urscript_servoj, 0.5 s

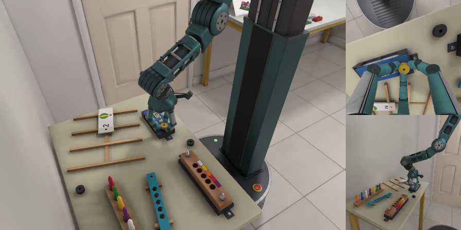R joints -17 17 54 -18 -107 -27, 382 59 40, 0 0 -100, 71 71 0, 19, tips 0 -17 152, 17 10 152, -15 8 152. Torso joints 831. Base. Camera 654 673 678, -34 -67 -66, -89 46 -1
servoj([-0.3014, 0.2949, 0.9446, -0.3194, -1.8631, -0.4754])
rq_move(223)
set_thumb([0.000, -0.017, 0.152])
set_index([0.017, 0.010, 0.152])
set_middle([-0.015, 0.008, 0.152])
set_torso([0.831])
set_base([0.000, 0.000, 0.0000])

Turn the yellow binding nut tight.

servoj([-0.1072, 0.3116, 0.9150, 0.2669, -1.8681, 0.4005])
rq_move(249)
set_thumb([0.000, -0.002, 0.145])
set_index([-0.004, -0.001, 0.141])
set_middle([0.004, -0.002, 0.141])
